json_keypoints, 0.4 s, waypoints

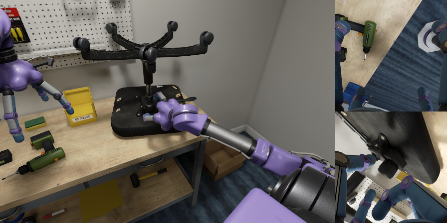R 653 -485 166, 85 -22 -47, 25 97 0, 90, tips 0 -55 179, -26 0 113, 0 55 179, -65 0 179. L 736 -37 320, 0 0 -100, -47 -88 0, 195, tips 0 110 179, 110 0 179, 0 -110 179, -110 0 179. Camera 87 -57 667, 62 -53 -57, -65 -76 0
{"right": {"points": [550.4, -459.2, 222.8, 639.4, -538.7, 166.3, 666.6, -432.2, 166.3], "thumb": [0.0, -54.7, 179.1], "index": [-25.8, 0.0, 113.5], "middle": [0.0, 54.8, 178.6], "ring": [-64.9, 0.0, 179.1]}, "left": {"points": [736.2, -37.5, 440.2, 685.3, -132.3, 320.1, 787.4, 57.4, 320.3], "thumb": [0.0, 109.8, 178.8], "index": [109.9, 0.0, 178.8], "middle": [0.0, -109.9, 178.8], "ring": [-109.9, 0.0, 178.8]}}

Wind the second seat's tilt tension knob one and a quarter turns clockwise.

{"right": {"points": [620.2, -515.5, 221.3, 728.4, -555.7, 157.1, 712.8, -446.8, 157.0], "thumb": [0.0, -54.3, 178.6], "index": [-25.9, 0.0, 113.2], "middle": [0.0, 55.3, 179.3], "ring": [-65.3, 0.0, 179.2]}, "left": {"points": [736.4, -37.2, 440.1, 685.4, -132.2, 320.1, 787.4, 57.5, 320.1]}}
